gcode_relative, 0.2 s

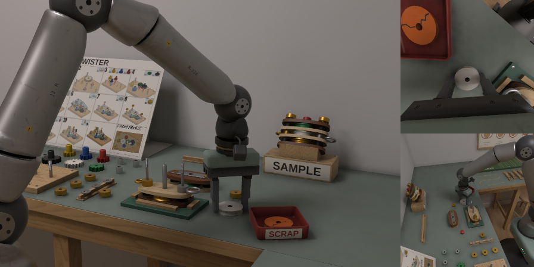R 433 -265 14, 0 0 -100, -62 79 0, 54. Camera -512 -651 435, 87 42 -25, 44 -90 1

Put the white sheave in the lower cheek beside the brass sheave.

G91 G1 X0.0 Y0.0 Z19.5 A0.0 B0.0 C2.0 S44.0
